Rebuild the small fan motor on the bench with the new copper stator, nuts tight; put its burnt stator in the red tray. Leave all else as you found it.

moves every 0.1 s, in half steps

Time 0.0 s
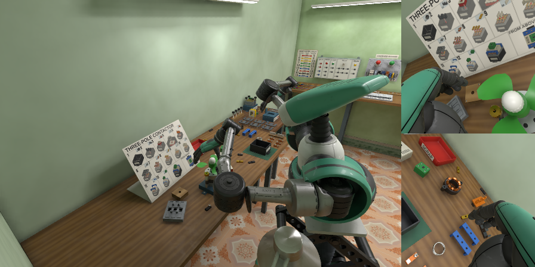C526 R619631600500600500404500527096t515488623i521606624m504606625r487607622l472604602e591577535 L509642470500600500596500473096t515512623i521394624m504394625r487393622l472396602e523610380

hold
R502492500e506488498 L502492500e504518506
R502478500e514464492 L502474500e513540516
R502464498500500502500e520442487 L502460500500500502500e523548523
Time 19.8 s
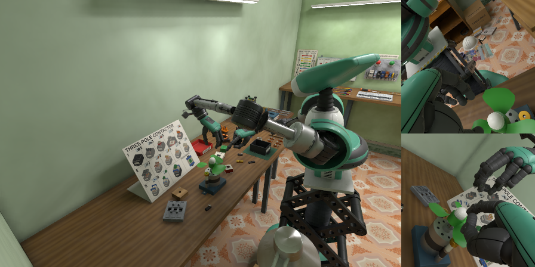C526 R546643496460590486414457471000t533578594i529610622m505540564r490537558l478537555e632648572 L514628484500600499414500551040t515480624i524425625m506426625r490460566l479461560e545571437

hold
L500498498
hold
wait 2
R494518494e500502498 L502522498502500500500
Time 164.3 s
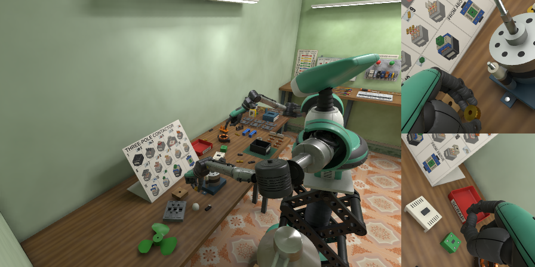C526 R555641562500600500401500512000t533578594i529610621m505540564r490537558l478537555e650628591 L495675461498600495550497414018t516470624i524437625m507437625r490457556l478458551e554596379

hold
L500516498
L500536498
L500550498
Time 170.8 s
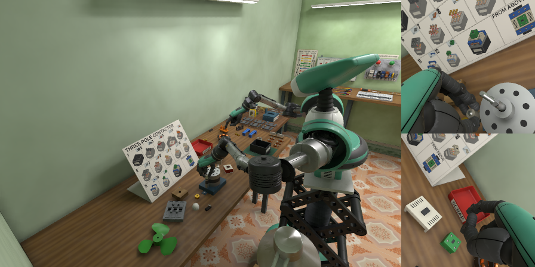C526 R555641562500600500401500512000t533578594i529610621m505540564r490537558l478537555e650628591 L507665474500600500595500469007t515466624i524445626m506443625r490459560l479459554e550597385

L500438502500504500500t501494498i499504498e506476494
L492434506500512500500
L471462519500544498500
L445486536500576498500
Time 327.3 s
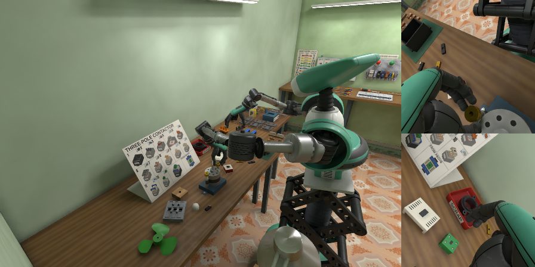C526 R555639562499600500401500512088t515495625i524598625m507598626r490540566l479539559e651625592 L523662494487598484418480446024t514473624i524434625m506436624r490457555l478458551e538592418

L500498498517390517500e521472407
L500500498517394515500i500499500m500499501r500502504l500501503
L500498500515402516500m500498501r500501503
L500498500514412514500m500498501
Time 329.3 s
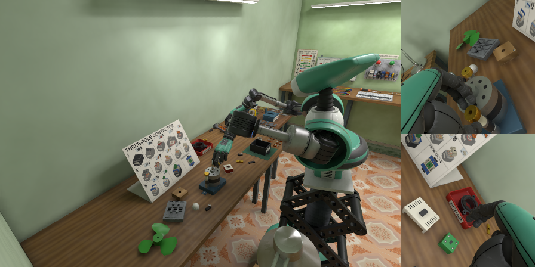C526 R555639562500600500401500512088t515495625i524598625m507598626r490540566l479539559e650625592 L523662494487598485546519587026t515474624i524433625m506433625r490460566l478461559e543584447

L502500498508434508500e515492537
L500500500506456506500e519474531
L498496502502480504500
L502498500500496500500
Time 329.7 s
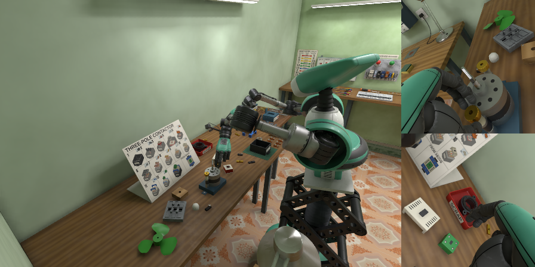C526 R555639562500600500401500512088t515495625i524598625m507598626r490540566l479539559e650625592 L522662494487598485515517597026t515474624i524433625m506433625r490460566l478461559e546582453

L500500498
hold
hold
Lt500496500i500504500m500504500
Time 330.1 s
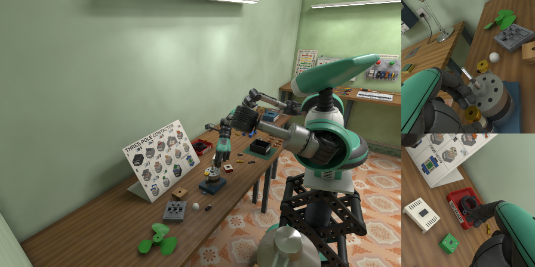C526 R555639562500600500401500512088t515495625i524598625m507598626r490540566l479539559e650625592 L522662494487598485515517597026t515474624i524433625m506433625r490460566l478461559e546582453

Lt500495500
Li500504500m500504500
Lt500501500i500504500m500504500
Lt500498499i500501500m500501500
Lt500491498i499503499m500502499r500499498l501499499
Lt501485496i499504498m500504498r500500497l501500497
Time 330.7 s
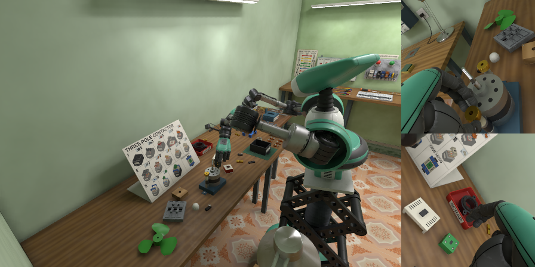C526 R555639562500600500401500512088t515495625i524598625m507598626r490540566l479539559e650625592 L522662494487598485515517597019t515471624i524437625m506437625r490460566l479461559e546582453

Lt501485496i499506498m500505498r500500497l501500497
Lt501485496m500506498r500500497l501500497
Lt501486496i499507498r500500497l501500497
L500498498498516498500r500500497
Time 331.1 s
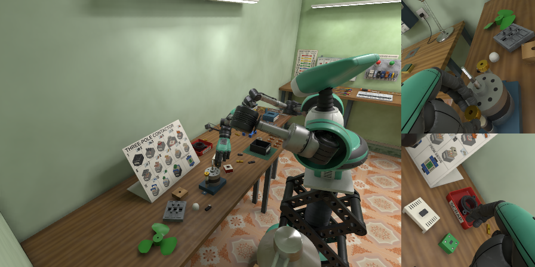C526 R555639562500600500401500512088t515495625i524598625m507598626r490540566l479539559e650625592 L523662494488598485515517597017t515469624i524437625m506437625r490460562l479461555e546582453

L500500498492556492500r500500497l500500498
L500500498488592486500e503460474
L500500498485606484500r500499497l500499498e494466452
L500498498485608484500
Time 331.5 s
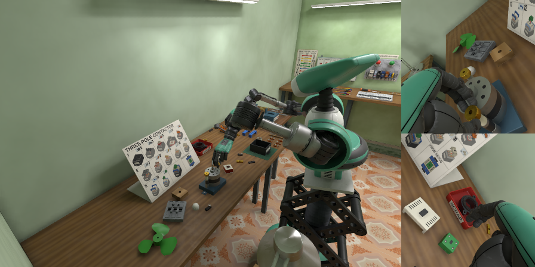C526 R555639562499600500401499512088t515495625i524598625m507598626r490540566l479539559e650625592 L523662494488598485565519574017t516469624i524437625m506437625r491460559l479460553e545577448

L498498498485608484500
L498500498485608482500m500506497r499499499l500499499e491478414
L500500498485608482500e484504392
L500500500487610484500e484526372
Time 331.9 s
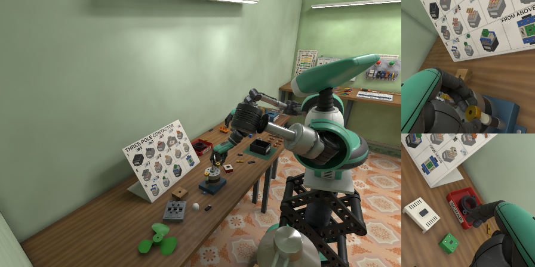C526 R555639562499600500401500512088t515495625i524598625m507598626r490540566l479539559e650625592 L523662494488598484599513505017t516469624i524438625m506437625r490459557l479459552e543573430

L500500500487610484500r500499499l500499499e492538370
L500498500487608484500e502546374
L500498500487608482500
L500500500487604482500
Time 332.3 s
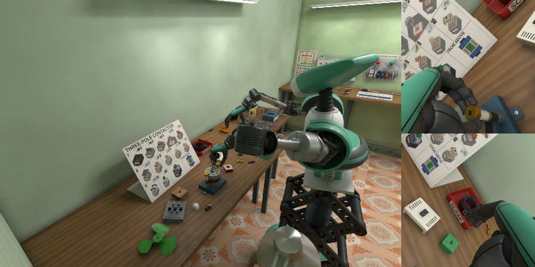C526 R555639562500600500401500512088t515495625i524598625m507598626r490540566l479539559e650625592 L523662494487598484580501440017t516469624i524438625m506437625r490458556l478458551e543581406

L500498500489594484500
L500498500490584486500e509492478
L500498500492578488500
L500498500492578488500t499487496i499505499r500499500e494522500
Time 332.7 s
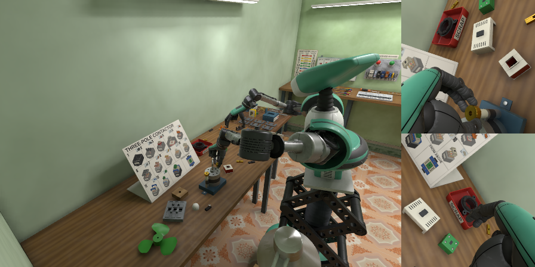C526 R555638562499600500401499512088t515495625i524598625m507598626r490540566l479539559e651624592 L523662494488598485520487403017t516469624i524438625m506438624r490458556l478458551e545581400

L500498500490578488500
L500498500488586486500
L502498500488596486500
L502498500487606484500e476530567
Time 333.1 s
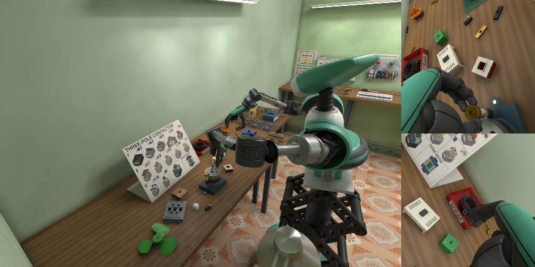C526 R555639562499600500401500512088t515495625i524598625m507598626r490540566l479539559e651624592 L522662494487598485460481410017t516470624i524437625m506437624r490457556l478458551e541589404

L502500500485610484500
L502500502485610484500e482518603
L502500500485610484500t498486495
L502500500485610484500
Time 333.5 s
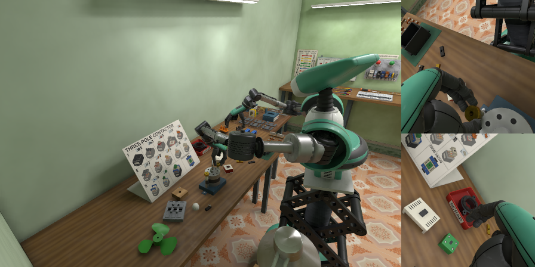C526 R555638562499600500401500512088t515495625i524598625m507598626r490540566l479539559e650625592 L522662494488598486407484467017t516470624i524438625m506437624r490457556l478458551e538593423

L502500500483610485500e506512608
L502500500484610487500
L502498500484610487500e517500585
L502498500488582490500
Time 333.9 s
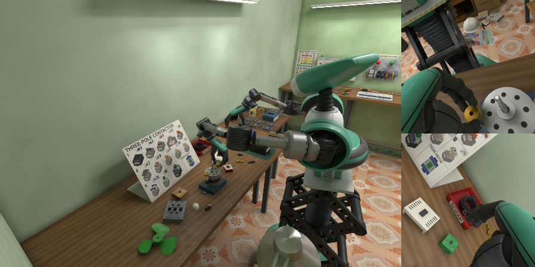C526 R555639562500600500401500512088t515495625i524598625m507598626r490540566l479539559e650625592 L522662494488598486410496543017t515470624i524438625m506438624r490457556l478458551e540595442

L502498500494540496500
hold
L502498500498502502500
hold
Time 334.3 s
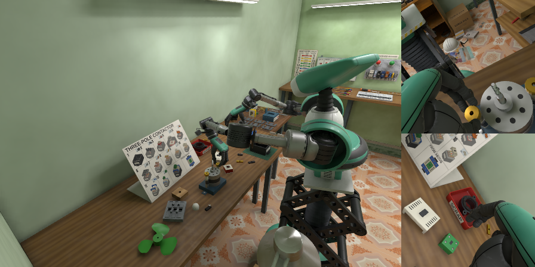C526 R555639562500600500401500512088t515495625i524598625m507598626r490540566l479539559e650625592 L522662494489598485419499559017t515470624i524438625m506438624r490457556l478458551e541595446

Lt499487496
L502500500500498502500t499494498i500503499m500502499
L502500500500494502500t500501500i499500500m500499500
L502500500504470506500i500499500
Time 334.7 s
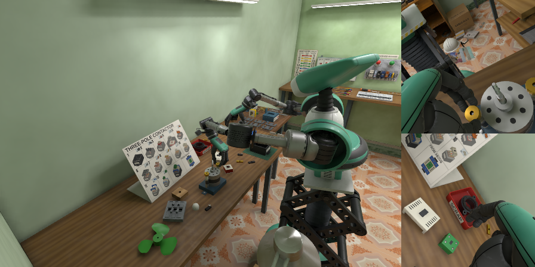C526 R555639562500600500401500512088t515495625i524598625m507598626r490540566l479539559e650625592 L523662494489598485418499557018t516471624i524438625m506438624r490457556l478458551e541596446

L500500500508434512500t500501500i500498500m500498500e490494456
L498500498511408516500t500501500i500498500m500497500
L498500496513396518500m500498500e487488414
L498500496515390518500
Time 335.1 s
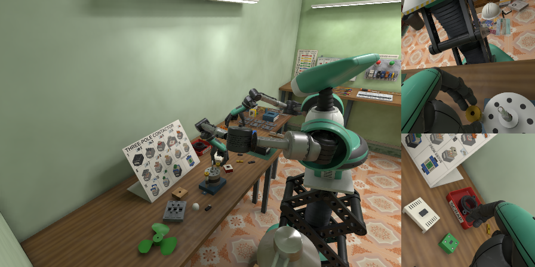C526 R555639562500600500401500512088t515495625i524598625m507598626r490540566l479539559e651624592 L523663494488598485401488504024t515473624i524435625m506435624r490457556l478458551e538595434

L500498498515388518500e498482392
L500498498515390518500i500498500m500499500r500501502l500501501
L500498498517390517500l500502504
L500498498517390517500e521476403
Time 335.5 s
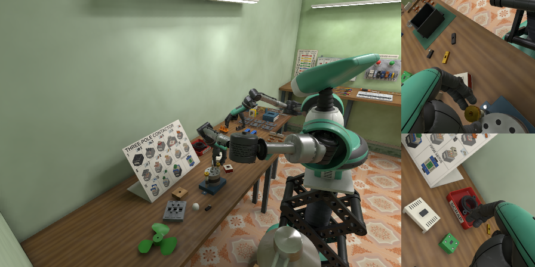C526 R555639562500600500401500512088t515495625i524598625m507598626r490540566l479539559e651625592 L522663494487598484429480432025t515473624i524433626m506434624r490458558l478459552e539591413

L500498498517392515500m500499501r500500502l501501503
L500498500515400516500l501501503e524462443
Re500500500 L502498500512412514500t500501500r500503504l501501504
L502498502512420514500r500503504l500500504
